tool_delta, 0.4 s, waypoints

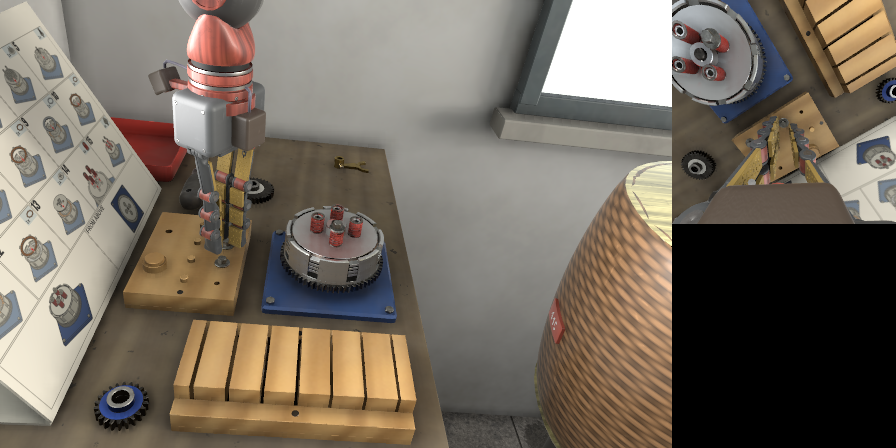R -96 365 516, 0 100 0, -49 0 -87, 16. Base. Camera 1256, 6 55 84, 99 -12 0

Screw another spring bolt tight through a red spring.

R500500525500500500500 B500500500
